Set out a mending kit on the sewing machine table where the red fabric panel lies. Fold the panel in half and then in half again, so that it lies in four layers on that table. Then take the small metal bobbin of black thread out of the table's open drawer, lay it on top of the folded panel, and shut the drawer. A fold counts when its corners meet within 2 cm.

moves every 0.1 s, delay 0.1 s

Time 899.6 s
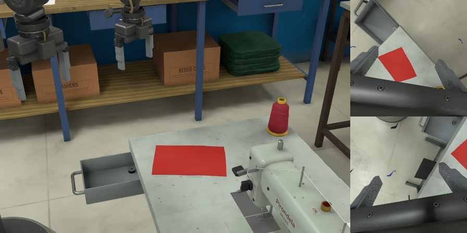C533 R425617458500600500562500578110e370519432 L468637539500600500562500578110e453533588

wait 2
L502499502
L505498506499499499500
L508498510498498498500
L511498514497498497500e492504517
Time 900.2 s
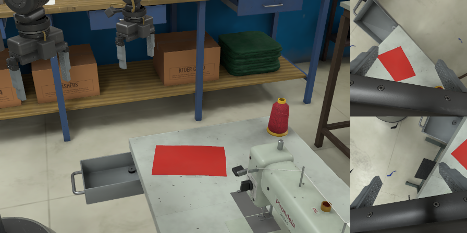C533 R425617457500600500562500578110e371519432 L469637541501600499562500579110e453533590

L513498517497498497500e490504521
L514498519497498497500e489508525
L515500521496498497500e488513529
L515503522495498497500e487517531
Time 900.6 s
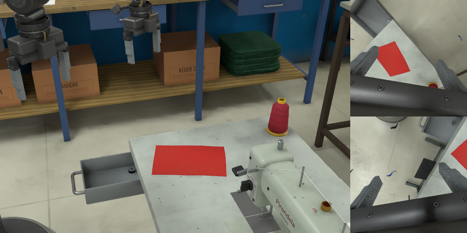C533 R425617458500600500562500578110e371519432 L475636548505600494559502580110e449535599

L513507522494498497500e486522531
L511511520494499498500e487527530
L509514516494501499500e490532526
L507518511494503499500e492535523
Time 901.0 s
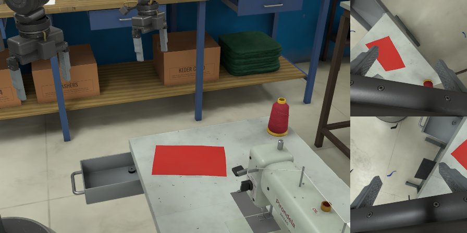C533 R425617458500600500562500578110e371519432 L480640557508599485558507581110e443545612

L506522505494504499500e494539520
L504525498494505499500e498541513
L503526492494507500500e501541508
L502526485494509500500e504540503
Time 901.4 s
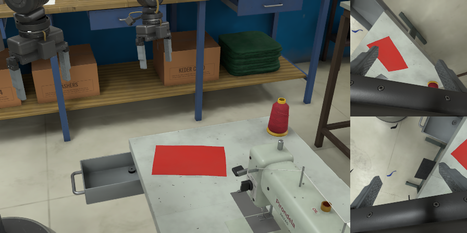C533 R425617458500600500562500578110e371519432 L482648559508597477563513577110e440561620

L501525479494510499500e508538497
L501524474495511499500e508538492
L502520471496512499500e512533488
L501517470497512498500e514527484
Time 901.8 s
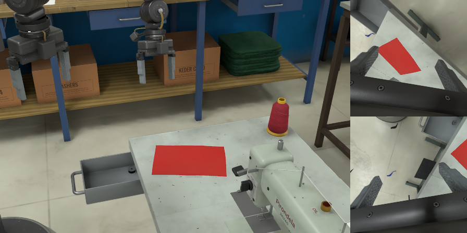C533 R425617458500600500562500578110e371519432 L483660549504594467575519564110e443578619

L502512469497512497500e514520483
L501511470497512498500e513520482
L501507473498511498500e512514483
L501505477499510498500e511510484
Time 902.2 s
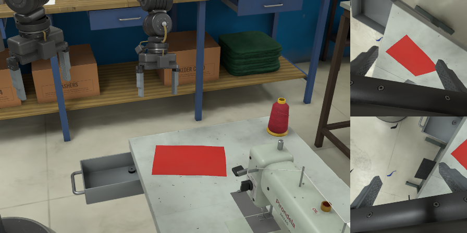C533 R425617458500600500562500578110e370519432 L484665538501593462584519550110e449588612

L502503481499508497500e509506487
L501503485499506498500
L500501490500504499500
L500500495500502499500
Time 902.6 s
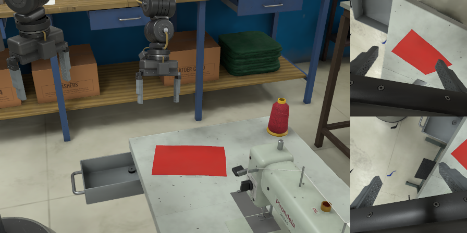C533 R425617458500600500562500578110e371519432 L484667529499592461591517538110e453591607

hold
hold
hold
L503502496502502500500
L509505490504505499500
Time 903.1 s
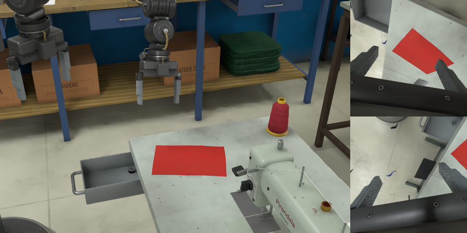C533 R425617458500600500562500578110e371519432 L485667528499592461591517537110e453592606

L515508483507508498500
L520511478510510498500e522511455
L522513474511512497500e525504446
L524512473512513497500e524496441
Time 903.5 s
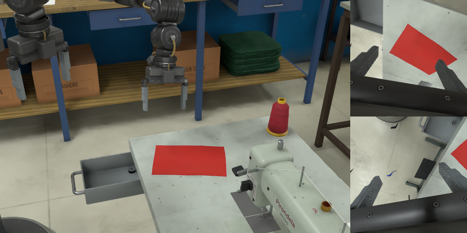C533 R425617458500600500562500578110e371519432 L490670522497595470595512529110e460597593

L524512473512513496500e522492438
L524514474512513496500e518489436
L523520476512512496500e513488435
L522525477511511497500e505494436
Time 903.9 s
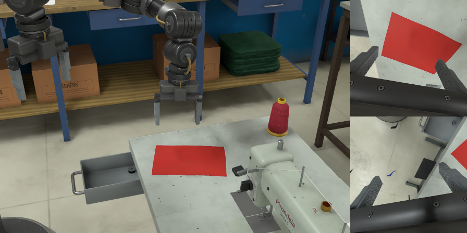C533 R425617458500600500562500578110e371519432 L501676511497599487599505511110e469594567

L517531483508509497500
L511534490505506498500
L505530496
L501522499
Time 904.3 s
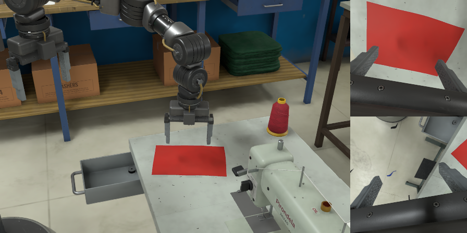C533 R425617457500600500562500578110e371519432 L508688504499600499600501498110e470596545

L500512500
hold
hold
hold
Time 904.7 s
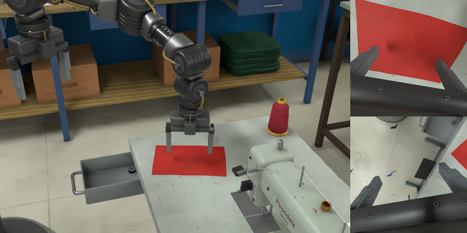C533 R425617458500600500562500578110e371519432 L509694503499600500600501498110e469599541

hold
L500506500
L501513500501500499500
L501516500
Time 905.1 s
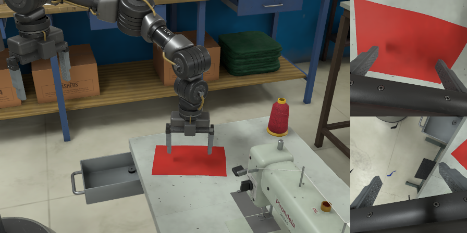C533 R425617458500600500562500578110e371519432 L509696503500600500600500498110e469600541

L501515499
L500513500
L500509500
hold
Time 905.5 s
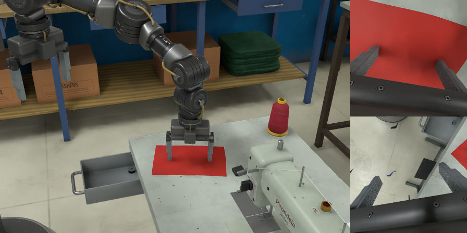C533 R425617457500600500562500578110e371519432 L509702503500600501600500498110e467604537

hold
L500503500
hold
L500503500500500500490
L500503501500500500490
L500503501500500500490
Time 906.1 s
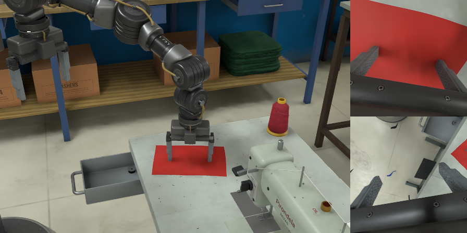C533 R425617458500600500562500578110e371519432 L509702503500600500600500498110e467604536

L500503500500500500490
L500503500500500500490
L500503500500500500490
L499503501500500500490
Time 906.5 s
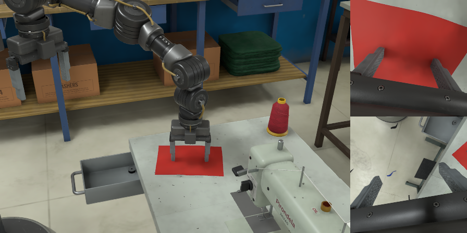C533 R425617458500600500562500578110e371519432 L509702503500600500600500498090e467604537

L499503501500500500490
L500503501500500500490
L500503501501500500490
L500503501501500500490
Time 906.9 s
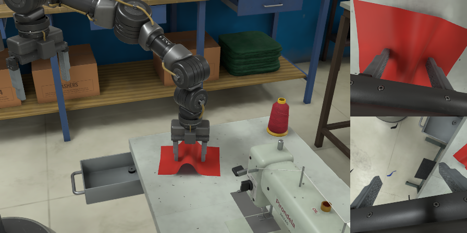C533 R425617458500600500562500578110e371519432 L509702503500600500600500498070e467604537

L500503500500500500490
L500503500500500500490
L499503501500500500490
L499503501500500500490
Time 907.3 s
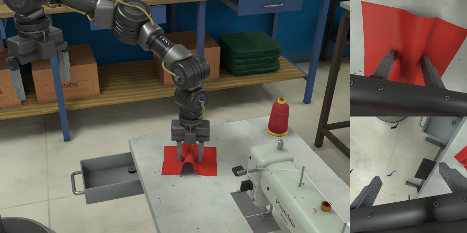C533 R425617458500600500562500578110e371519432 L509702503500600500600500498050e467604537

L500503501500500500490
L500503501501500500493
hold
L500503500500500500490
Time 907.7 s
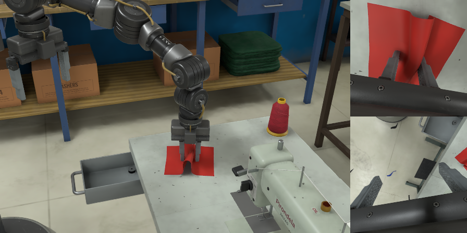C533 R425617458500600500562500578110e371519432 L509702503500600500600500498034e467604537

L500500500
L499497501500500500490
L500495501
L500494500500500500493
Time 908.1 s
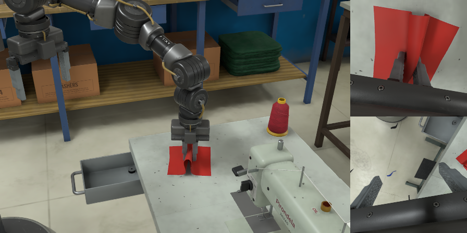C533 R425617458500600500562500578110e371519432 L509702503500600500600500498017e467604537

L499494499500500500493
L499495500500500500495
L500497500
hold
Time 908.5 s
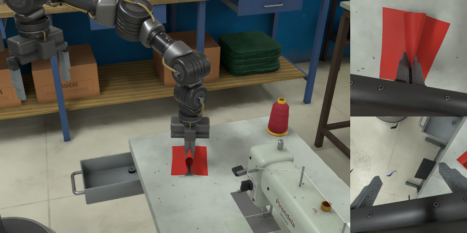C533 R425617458500600500562500578110e371519432 L509699503500600500600500498002e468602539

hold
hold
L500489500
L500478500500500499500
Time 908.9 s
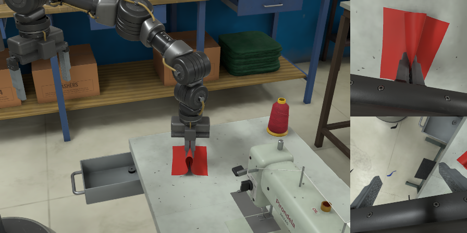C533 R425617458500600500562500578110e371519432 L509699503500600500600500498002e468602539

L503470499500500494500
L506469499500501490500
L510474499499501486500
L513481499499500482500
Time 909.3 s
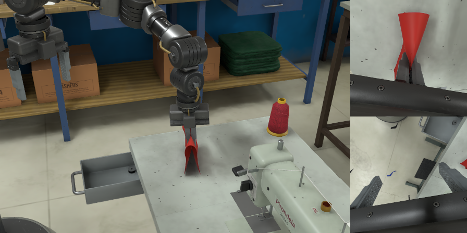C533 R425617458500600500562500578110e371519432 L510688503508600500600492497002e470596547

L513487500499500480500
L513489500499500480500e501494517
L512493500499500481500e500497513
L511495499499500480500
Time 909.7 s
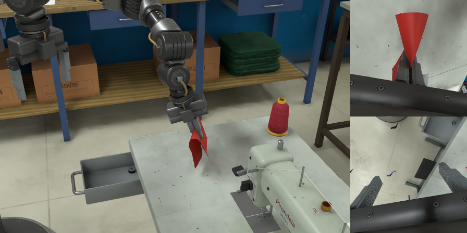C533 R425617458500600500562500578110e370519432 L516681503537593499593463498002e471593556

L511498500499500480500
L510500499499500480500
L509502500499500480500
L507505500499500481500
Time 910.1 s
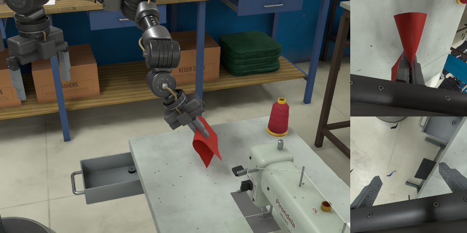C533 R425617458500600500562500578110e371519432 L521680502562578498578438498002e470595559

L500515500500500485500
L491524500500500489500
L484529501
L479530501
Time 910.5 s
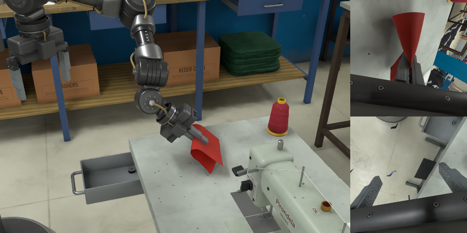C533 R425617458500600500562500578110e371519432 L520688503576565499565424498002e469602559

L478526501500501501500e496512494
L480520500500500502514e497509494
L489511500500500502500
L497502500500500501533
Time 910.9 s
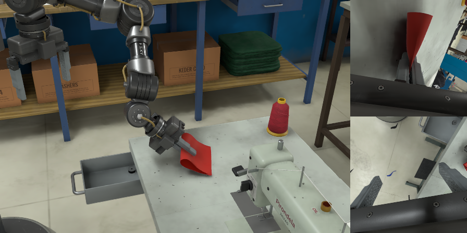C533 R425617458500600500562500578110e371519432 L512697503575566498566425498002e467608557

L503496500
L503496500
L502497500
hold
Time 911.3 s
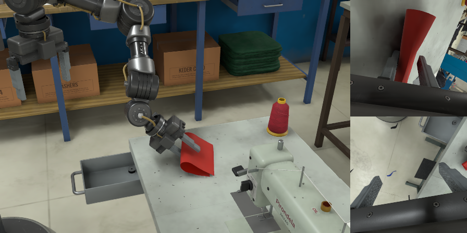C533 R425617458500600500562500578110e371519432 L512697503575566498566425498035e467607557

hold
hold
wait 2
L491499500
L481499500500500501500
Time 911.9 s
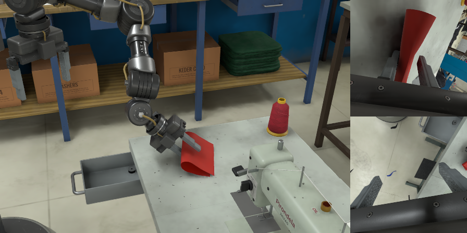C533 R425617458500600500562500578110e371519432 L513696503575566498566425498035e467607557

L474498501
L471495501500500502504
L476485500501501506500
L484475500502503511510e502493507
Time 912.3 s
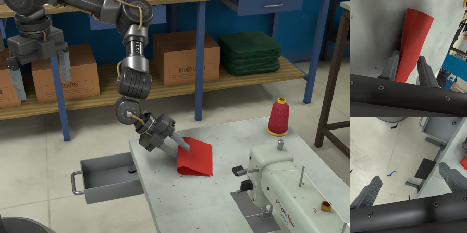C533 R425617458500600500562500578110e371519432 L503695503574568498568426498035e466610560

L494476500504507512500e505485508
L499485499506512510506e505483510
L502494499506515509500
L502498499506516508506
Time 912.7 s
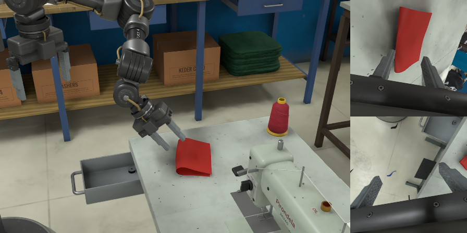C533 R425617457500600500562500578110e371519432 L499687503562578495577438487051e467605564

L502500499506516507500
L502500498506517506506
L502501499506517506500
L502501499506517506506
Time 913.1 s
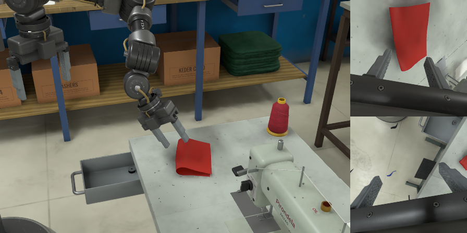C533 R425617458500600500562500578110e371519432 L500686502552585488577448464063e468601568

L502501499506516506500
L502502500506516506505
L502502500506516505500
L503501500506517505506
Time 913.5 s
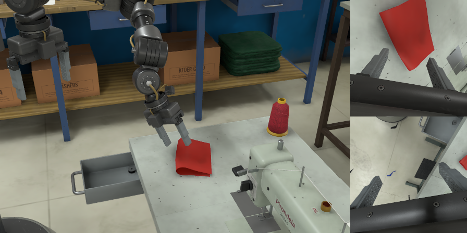C533 R425617458500600500562500578110e371519432 L500687502540590485570459441074e468598569

L502501499506517506500
L502502500507516506506
L501502500507516506500
L501501500506516506505
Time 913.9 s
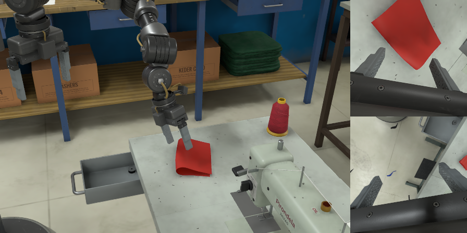C533 R425617458500600500562500578110e371519432 L502688502529595485556471422086e469596567

L502501501506516506500e503492488
L503501500506517505506
L502501500506517506500
L502501501506516506506
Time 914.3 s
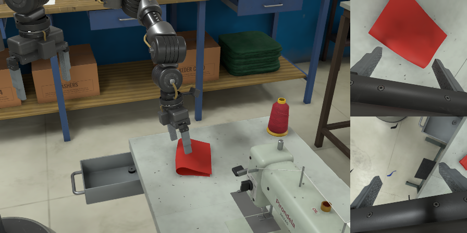C533 R425617458500600500562500578110e371519432 L502689502517598488537482409097e470594561

L502501501506516506500
L502501501507516505505
L502501501506516505500
L501501501505514505500
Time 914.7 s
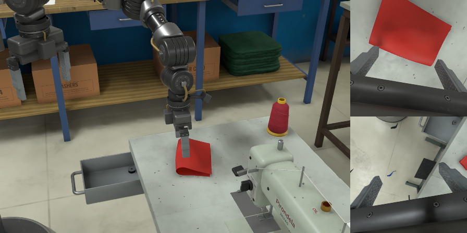C533 R425617458500600500562500578110e371519432 L503689503506600494515493401108e471592553

L501500501504510504500
L501500500503507502500
hold
hold
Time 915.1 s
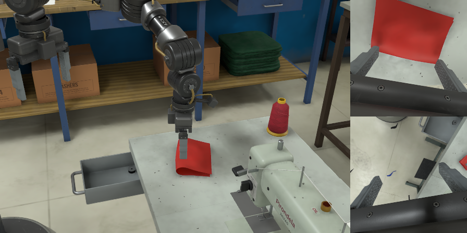C533 R425617458500600500562500578110e371519432 L504689503500600499500499400108e471592546

hold
L496506502500501500500
L492512503501502500500
L490517504501502500500
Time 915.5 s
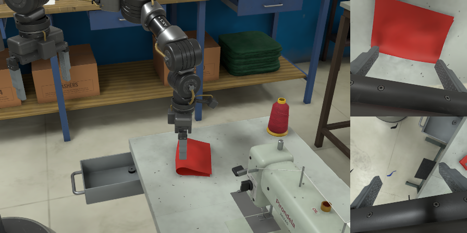C533 R425617458500600500562500578110e371519432 L504690503500600500497500400108e471592546

L492518502500502500500
L495518502
L498516501
L499514500
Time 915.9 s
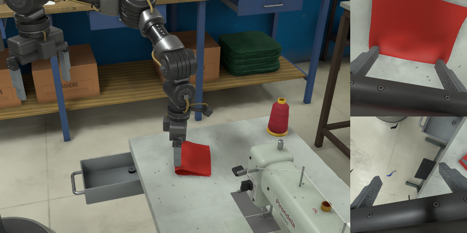C533 R425617458500600500562500578110e371519432 L500697504500600501495501400108e470597546

L500512500
L500506500
L499502501
L500494500
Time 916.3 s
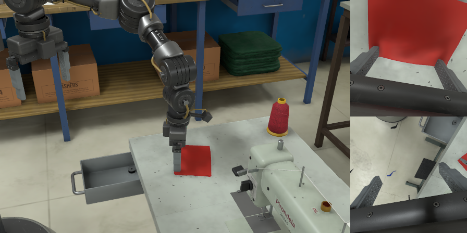C533 R425617458500600500562500578110e371519432 L500702504500600500495500400108e469599545

L503486500
L515484499
L526488499
L527494498
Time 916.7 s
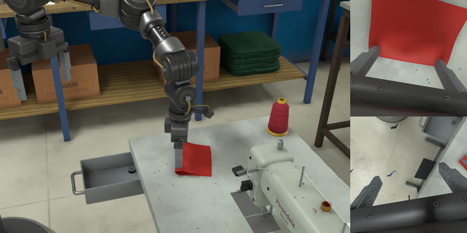C533 R425617458500600500562500578110e371519432 L501698504500600500495500400108e470597545

L521498497
L512500498
hold
hold
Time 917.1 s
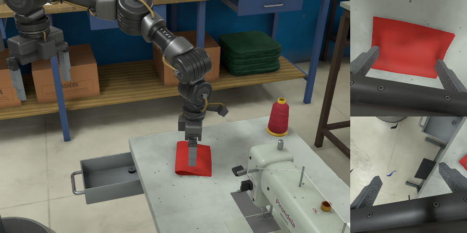C533 R425617457500600500562500578110e371519432 L512696503499600500495500400108e469597536

hold
L500507500500499499500
L500514499500497499500
L499516499
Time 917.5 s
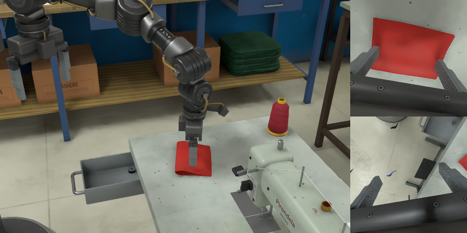C533 R425617458500600500562500578110e371519432 L512696504500600500495500400108e469598536

L499513500
L500507500
hold
hold
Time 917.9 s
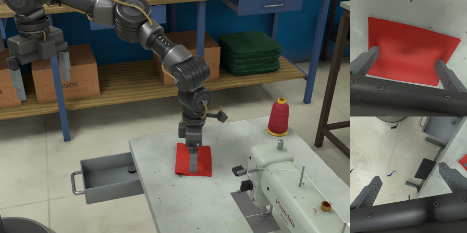C533 R425617458500600500562500578110e371519432 L512702503500600500497500400108e467601533

hold
L499503501500500500490
L499503501500500500490
L500503501500500500490
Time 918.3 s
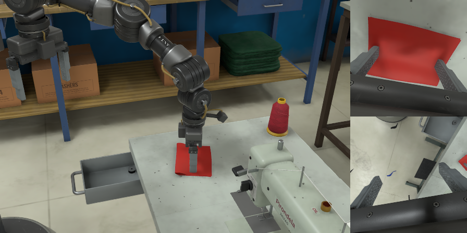C533 R425617458500600500562500578110e371519432 L512702503501600500497500400108e468601534

L500503500500500500490
L500503500500500500490
L500503501500500500490
L500503501500500500490
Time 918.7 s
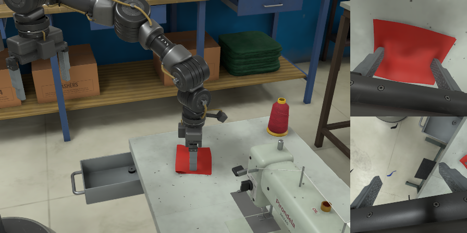C533 R425617458500600500562500578110e371519432 L512702503501600500497500400089e467601534

L499503501500500500490
L499503501500500500490
L500503501500500501490
L500503500500500501490
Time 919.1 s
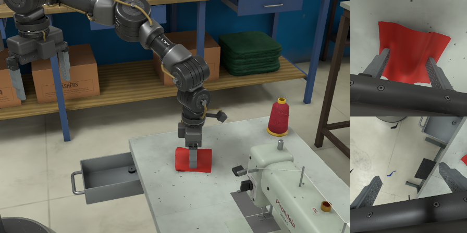C533 R425617458500600500562500578110e371519432 L512702503501600500497500400069e468601534

L500503500500500500490
L499503500500500500490
L499503501500500500490
L499503501500500500490
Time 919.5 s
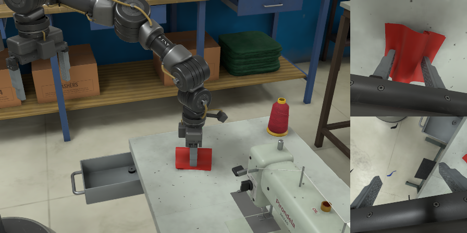C533 R425617458500600500562500578110e371519432 L512702503500600500498500400049e467602534

L500503501500500500490
L500503500500500500494
hold
L499503500500500500490
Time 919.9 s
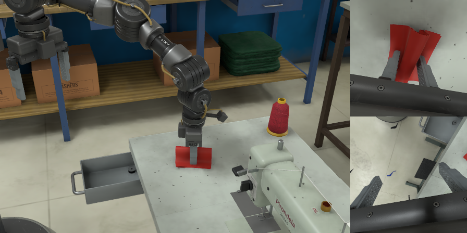C533 R425617458500600500562500578110e371519432 L512702503501600500498500400033e468601534

L499500501
L500498501500500501490
L500496501
L500494500500500500493
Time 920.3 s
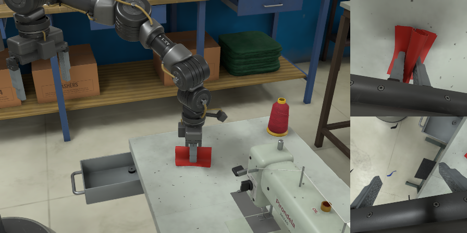C533 R425617458500600500562500578110e371519432 L512701503501600500498500400016e468601534

L500493500500500499493
L499495499500500500495
L500497500
L500499500
